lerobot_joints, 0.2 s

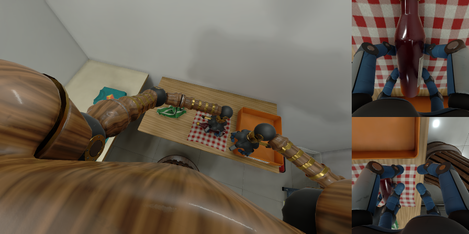R joints 89 65 -128 133 46 -84 -78, 376 -316 964, 0 0 -100, -69 72 0, 50, tips 0 -34 179, 35 0 179, 0 35 179, -35 0 179. L joints 5 48 -97 81 49 -79 -54, 496 -167 846, 0 0 -100, 73 68 0, 75, tips 0 48 177, 46 -4 178, 3 -47 178, -46 3 178. Torso joints 558. Base. Camera 93 14 1780, 40 13 -91, 30 -95 0
{"right_j1.pos": 88.7, "right_j2.pos": 64.9, "right_j3.pos": -127.9, "right_j4.pos": 133.5, "right_j5.pos": 45.9, "right_j6.pos": -83.8, "right_j7.pos": -77.6, "right_grip.pos": 25, "right_thumb_x.pos": 0.0, "right_thumb_y.pos": -34.4, "right_thumb_z.pos": 179.0, "right_index_x.pos": 34.7, "right_index_y.pos": 0.0, "right_index_z.pos": 178.9, "right_middle_x.pos": 0.0, "right_middle_y.pos": 34.7, "right_middle_z.pos": 178.9, "right_ring_x.pos": -34.7, "right_ring_y.pos": 0.0, "right_ring_z.pos": 178.9, "left_j1.pos": 4.9, "left_j2.pos": 48.4, "left_j3.pos": -96.8, "left_j4.pos": 81.2, "left_j5.pos": 49.2, "left_j6.pos": -79.1, "left_j7.pos": -54.4, "left_grip.pos": 39, "left_thumb_x.pos": 0.0, "left_thumb_y.pos": 48.3, "left_thumb_z.pos": 177.4, "left_index_x.pos": 46.1, "left_index_y.pos": -4.0, "left_index_z.pos": 177.8, "left_middle_x.pos": 3.0, "left_middle_y.pos": -46.7, "left_middle_z.pos": 177.9, "left_ring_x.pos": -46.1, "left_ring_y.pos": 2.6, "left_ring_z.pos": 177.8, "t1.pos": 558.1, "forward.pos": 0.0, "left.pos": 0.0, "turn_left.pos": 0.0}

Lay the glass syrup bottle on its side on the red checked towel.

{"right_j1.pos": 88.7, "right_j2.pos": 64.9, "right_j3.pos": -127.9, "right_j4.pos": 133.5, "right_j5.pos": 45.9, "right_j6.pos": -83.8, "right_j7.pos": -77.6, "right_grip.pos": 25, "right_thumb_x.pos": 0.0, "right_thumb_y.pos": -34.3, "right_thumb_z.pos": 179.0, "right_index_x.pos": 35.1, "right_index_y.pos": 0.0, "right_index_z.pos": 179.0, "right_middle_x.pos": 0.0, "right_middle_y.pos": 35.1, "right_middle_z.pos": 179.0, "right_ring_x.pos": -35.1, "right_ring_y.pos": 0.0, "right_ring_z.pos": 179.0, "left_j1.pos": 4.9, "left_j2.pos": 48.4, "left_j3.pos": -96.8, "left_j4.pos": 81.2, "left_j5.pos": 49.2, "left_j6.pos": -79.2, "left_j7.pos": -54.3, "left_grip.pos": 40, "left_thumb_x.pos": 0.0, "left_thumb_y.pos": 49.3, "left_thumb_z.pos": 177.4, "left_index_x.pos": 46.3, "left_index_y.pos": -3.7, "left_index_z.pos": 177.5, "left_middle_x.pos": 2.0, "left_middle_y.pos": -48.7, "left_middle_z.pos": 177.9, "left_ring_x.pos": -48.1, "left_ring_y.pos": 1.6, "left_ring_z.pos": 177.8, "t1.pos": 558.1, "forward.pos": 0.0, "left.pos": 0.1, "turn_left.pos": 0.0}
